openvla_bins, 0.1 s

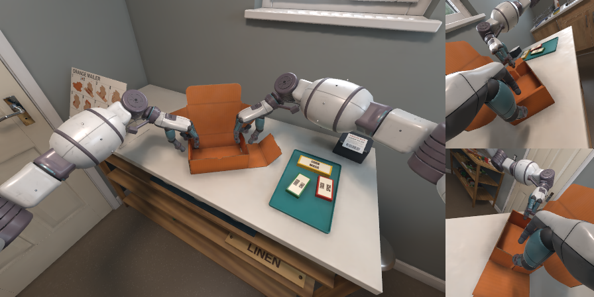R 89 -36 757, -16 80 58, -98 -8 -16, 18, tips 21 30 153, 23 85 155, 9 53 89. L -138 -10 756, 25 70 67, -96 25 10, 22, tips 22 -28 153, 22 -87 155, 9 -55 88. Base. Head -2 42. Camera 1466, 0 -75 -67

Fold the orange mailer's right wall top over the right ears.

134 123 125 134 127 129 40 128 128 128 128 128 128 128 128 128 129 122 123 126 124 133 46 128 128 128 128 128 128 127 127 129 128 128 128 128 128
